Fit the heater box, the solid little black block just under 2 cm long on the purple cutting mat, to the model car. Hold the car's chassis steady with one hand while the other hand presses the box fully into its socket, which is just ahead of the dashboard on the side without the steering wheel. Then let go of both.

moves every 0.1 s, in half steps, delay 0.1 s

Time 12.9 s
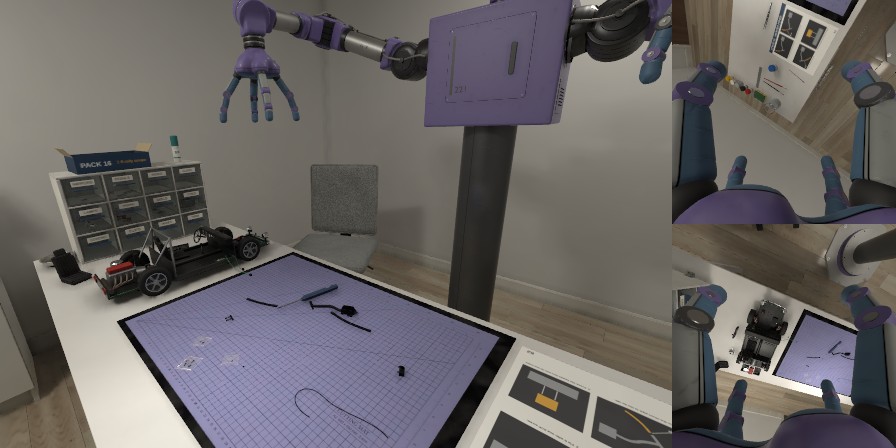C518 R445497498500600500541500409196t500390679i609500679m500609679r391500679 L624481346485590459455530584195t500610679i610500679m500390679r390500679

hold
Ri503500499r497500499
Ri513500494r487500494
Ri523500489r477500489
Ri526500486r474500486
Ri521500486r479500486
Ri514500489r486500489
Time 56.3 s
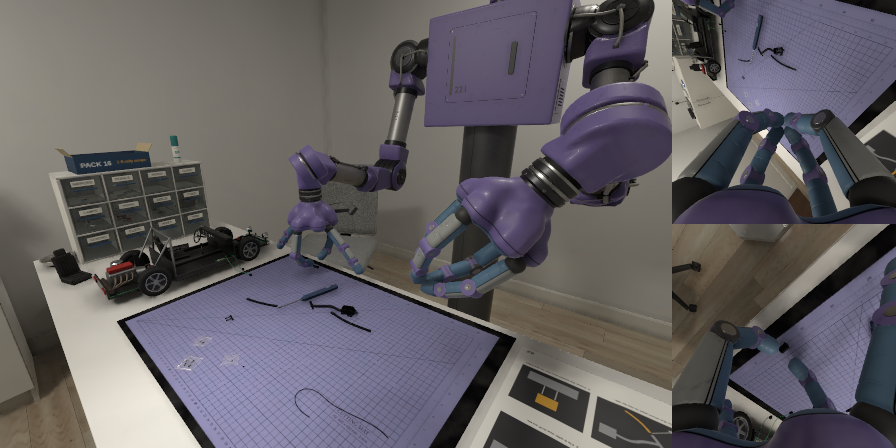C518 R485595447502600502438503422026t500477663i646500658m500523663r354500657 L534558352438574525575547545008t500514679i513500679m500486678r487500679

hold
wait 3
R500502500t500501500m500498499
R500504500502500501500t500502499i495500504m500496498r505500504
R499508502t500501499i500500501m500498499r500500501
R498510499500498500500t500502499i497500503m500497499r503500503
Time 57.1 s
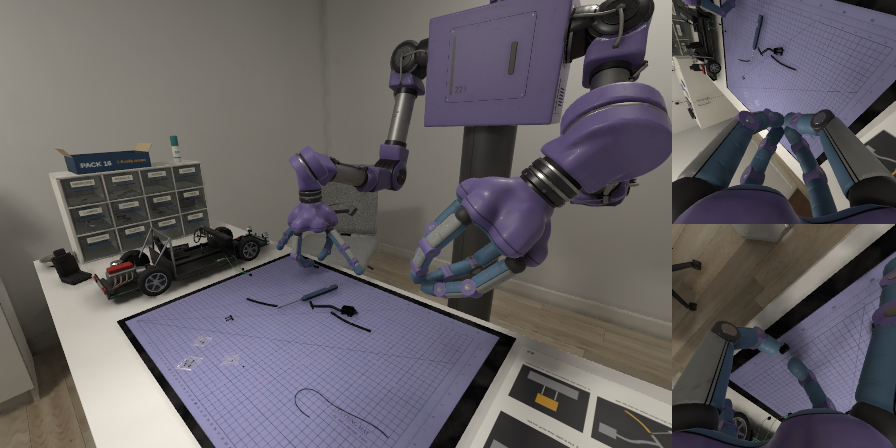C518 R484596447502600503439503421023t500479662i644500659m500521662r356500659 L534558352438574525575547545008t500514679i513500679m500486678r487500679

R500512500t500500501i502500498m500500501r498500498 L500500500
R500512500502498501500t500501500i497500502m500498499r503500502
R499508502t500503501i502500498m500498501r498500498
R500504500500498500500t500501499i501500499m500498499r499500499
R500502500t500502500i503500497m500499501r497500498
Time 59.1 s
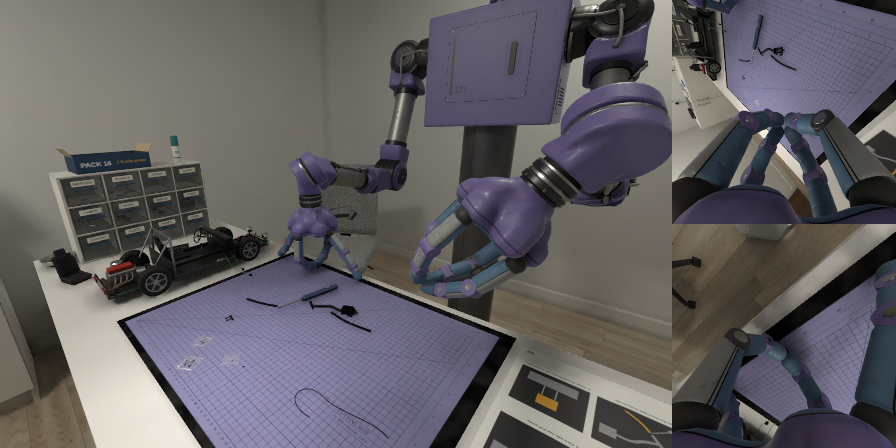C518 R484599447502600503440504420000t500491662i639500663m500509662r363500665 L534558352438574525575547545008t500514679i513500679m500486678r487500679

Ri498500502
hold
hold
Rr496500496
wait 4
Ri500500499
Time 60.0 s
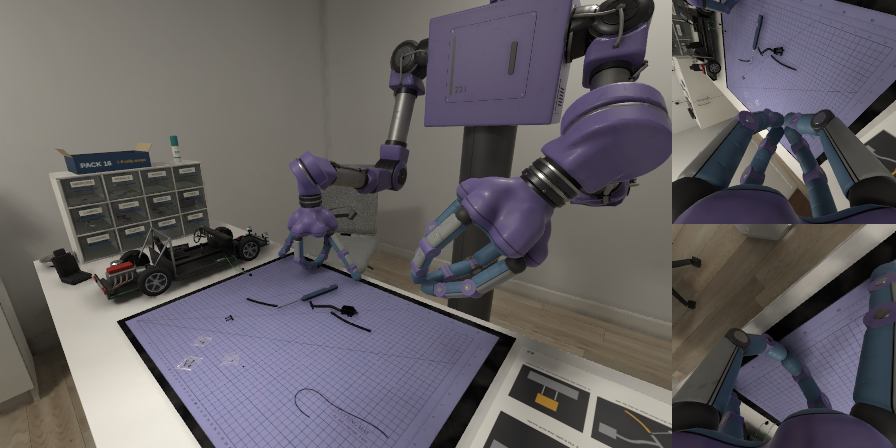C518 R484599447502600503440504420000t500491662i637500665m500509662r365500667 L534558352438574525575548545008t500514679i513500679m500486678r487500679

hold
Ri500500499
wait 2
R500498500i500500501
R500496500
R498490499
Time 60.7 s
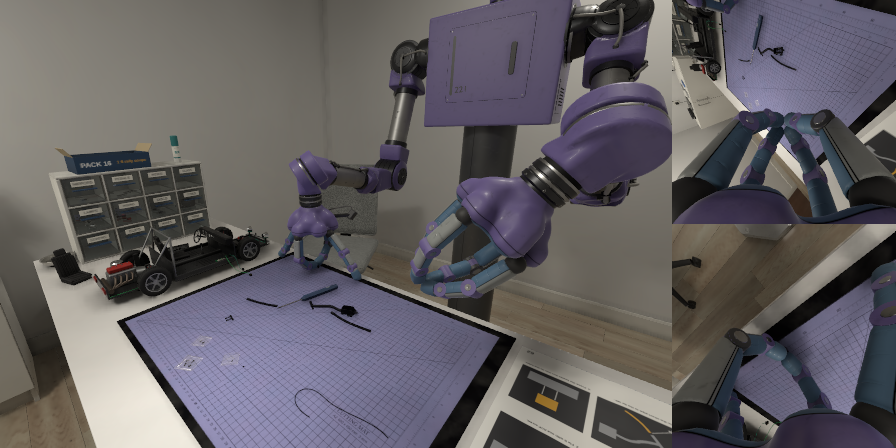C518 R484598447502600503440504420000t500491662i637500664m500509662r365500667 L534558352438574525575547545008t500514679i513500679m500486678r487500679

R498484499
R500478500
R500476500
R500480500
R500486500
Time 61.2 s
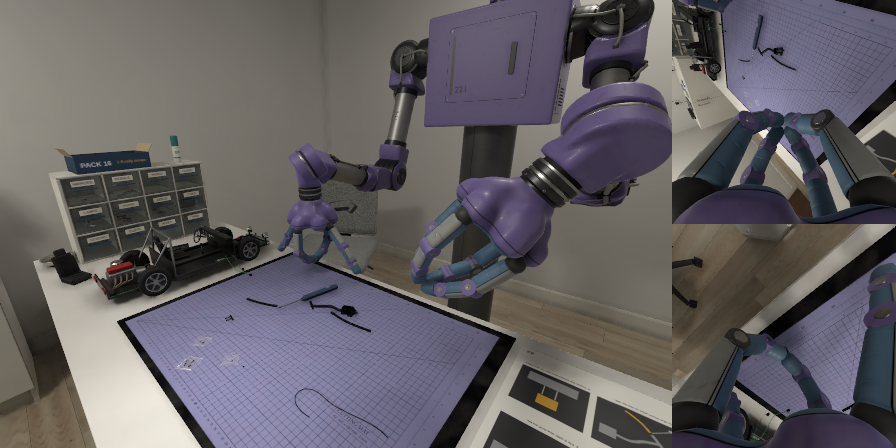C518 R484593447502600503440503420000t500491662i636500665m500509662r365500667 L534558352438574525575548545008t500514679i513500679m500486678r487500679

hold
hold
hold
R500504500
R500508500
R500514500
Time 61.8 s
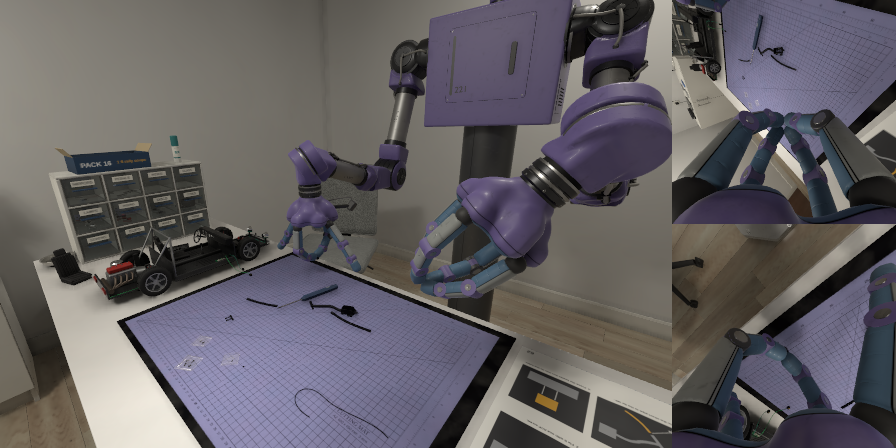C518 R484592447502600503440504420000t500491662i636500665m500509662r365500667 L534558352438574525575547545008t500514679i513500679m500486678r487500679

R500518500498500499500
R500520500
R499518502
R500514500
R500510500
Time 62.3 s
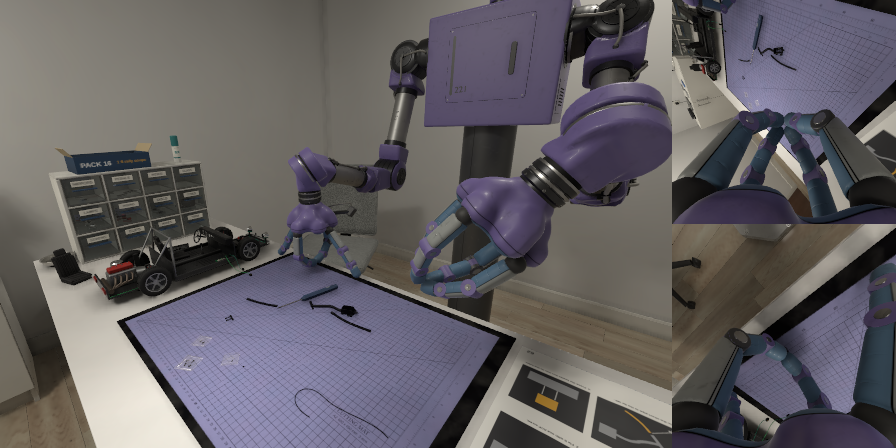C518 R484597447502600503440503420000t500491662i636500665m500509662r365500667 L534558352438574525575547545008t500514679i513500679m500486678r487500679

R500506500
R500504500
hold
hold
hold
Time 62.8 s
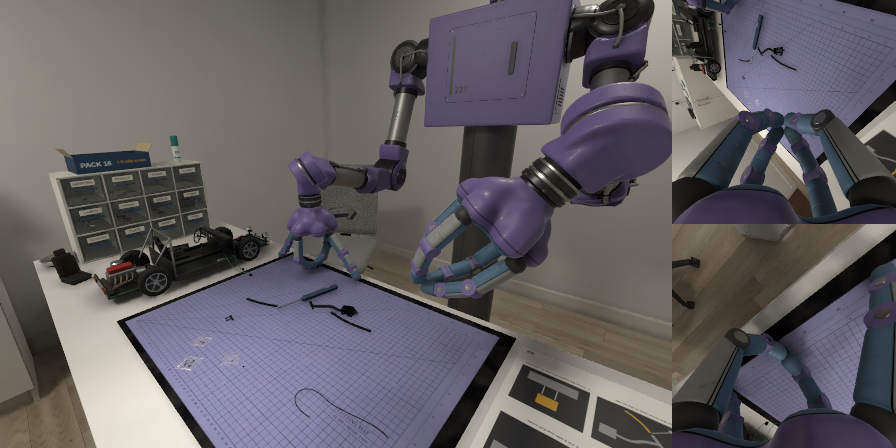C518 R484598447502600502440503420000t500491662i636500665m500509662r365500667 L534558352438574525575548545008t500514679i513500679m500486678r487500679

Rt500499500i501500499m500500499r497500498
Rt500495500i504500496m500505500
Rt500490501i508500493m500510501r488500490
Rt500490501i509500493m500511501r491500492
Rr495500495
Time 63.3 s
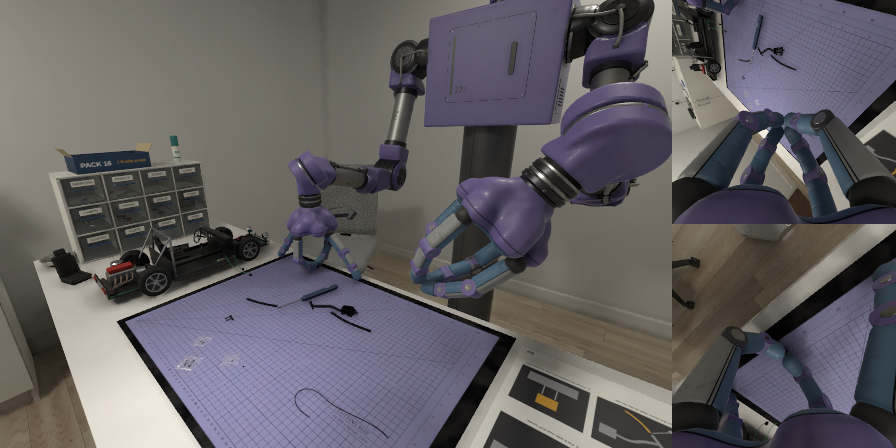C518 R484598447502600502440503420007t500486662i640500662m500513662r361500664 L534558352438574525575547545008t500514679i513500679m500486678r487500679

Rr497500497
hold
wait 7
R500498500
R500494500
R500490500
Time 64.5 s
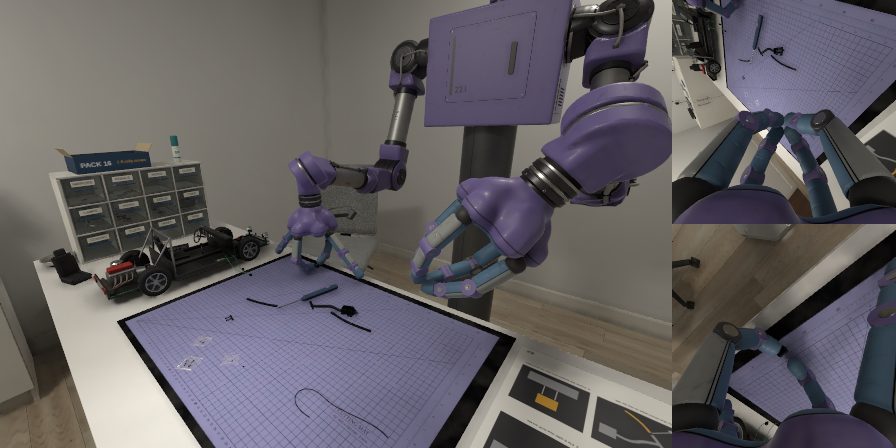C518 R484598447502600502440503420021t500480663i646500657m500520663r354500658 L534558352438574525575547545008t500514679i513500679m500486678r487500679

R500488500
R500490500
R500494500
hold
hold
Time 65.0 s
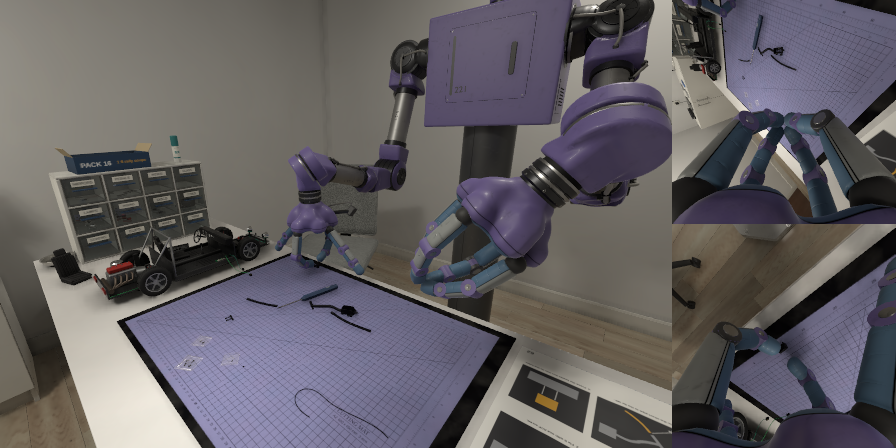C518 R484596447502600502440503420022t500480663i646500657m500520663r354500658 L534558352438574525575547545008t500514679i513500679m500486678r487500679

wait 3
R502502501t500501499i499500501m500498499r501500501
R502504501502500501500t500502499i497500502r504500504
R503508502502498501500t500501499i499500500m500499499r500500501
R503510502i499500501m500499499r503500502
R502508504t500501500i496500503
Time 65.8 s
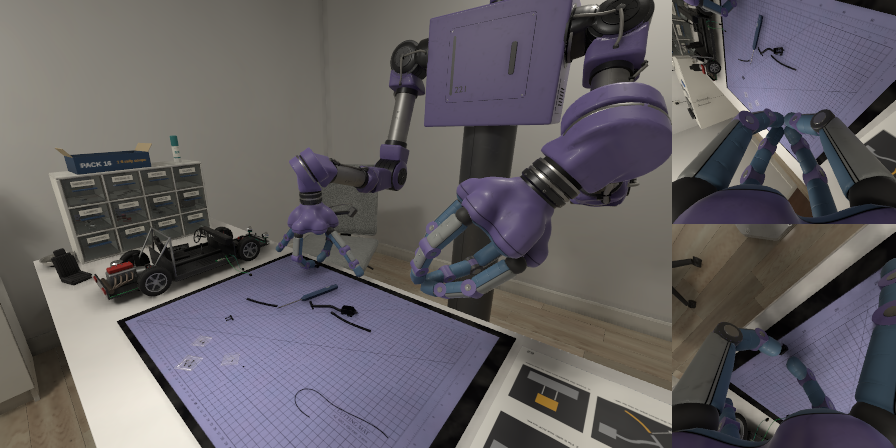C518 R485597447502600503441504419019t500481662i644500659m500519662r355500659 L534558352438574525575547545008t500514679i513500679m500486678r487500679

R502506504500498500500i494500505m500499500r502500502
hold
Ri497500503
Ri506500495r494500494
Ri503500498r497500497
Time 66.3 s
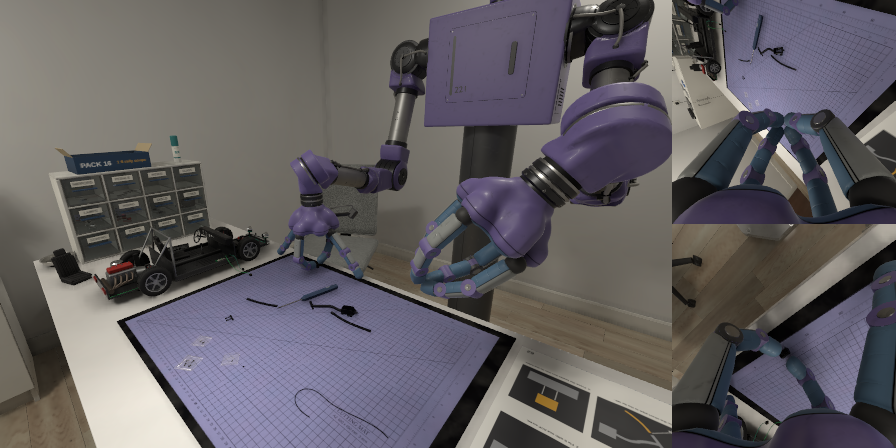C518 R485598448502600503442504419017t500482662i639500663m500518662r360500663 L534558352438574525575547545008t500514679i513500679m500486678r487500679

Rt500504501i505500495m500497501r495500495
hold
Rt500505501m500496501
Rt500505500m500495500
Rt500505500m500495500
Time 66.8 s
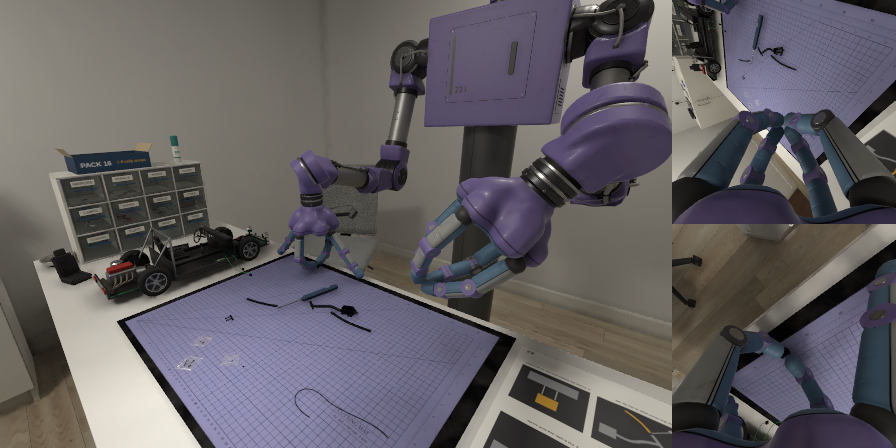C518 R485598448502600503442504419009t500487663i641500662m500515663r360500663 L534558352438574525575547545008t500514679i513500679m500486678r487500679

Rt500505500m500495500
Rt500505500m500495500
Rt500501500m500498500
Rt500502498i504500497m500497498r496500496
Ri502500498r497500498
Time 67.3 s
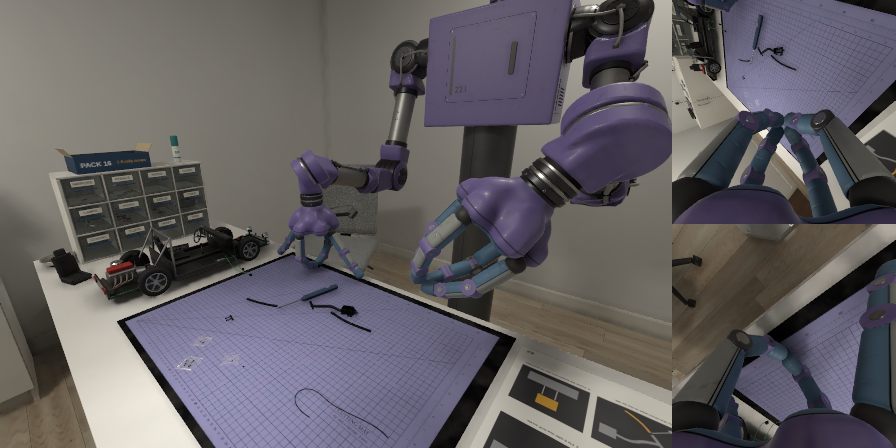C518 R485598448502600503442504419000t500492664i641500662m500509664r360500663 L534558352438574525575548545008t500514679i513500679m500486678r487500679

Ri501500499m500497498r498500499
Ri499500501r499500499
Ri496500503
Rt500501500i497500502
hold
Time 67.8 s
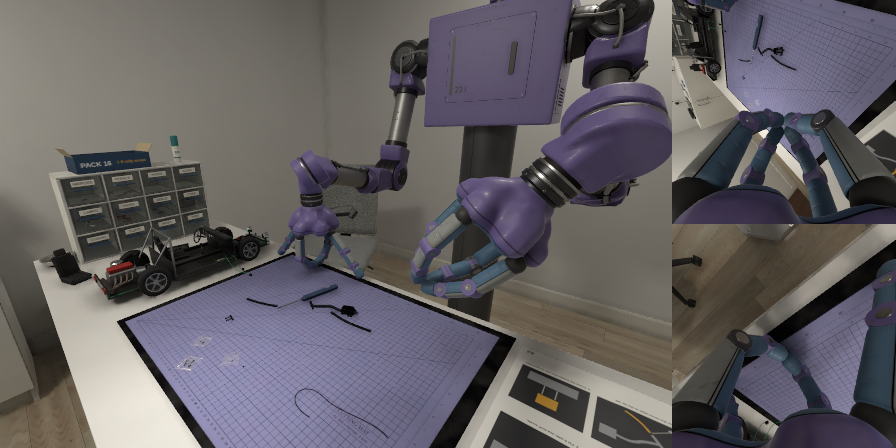C518 R485598448502600503442504419000t500493662i640500663m500509663r361500664 L534558352438574525575547545008t500514679i513500679m500486678r487500679

Ri498500502
hold
hold
Ri502500498
hold
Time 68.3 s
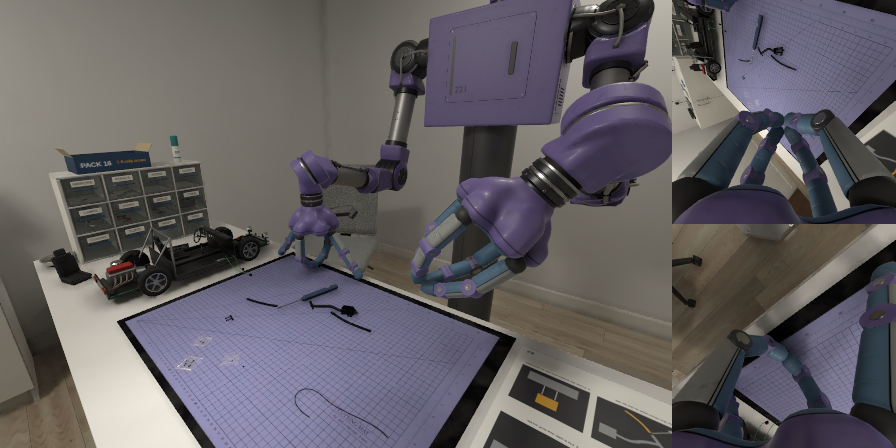C518 R485598448502600503442504419000t500493663i638500665m500509663r362500665 L534558352438574525575547545008t500514679i513500679m500486678r487500679

hold
hold
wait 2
Ri502500498m500498499r499500499
Rt500500499i501500500m500499500r499500500
Rt500498500m500502500r499500500
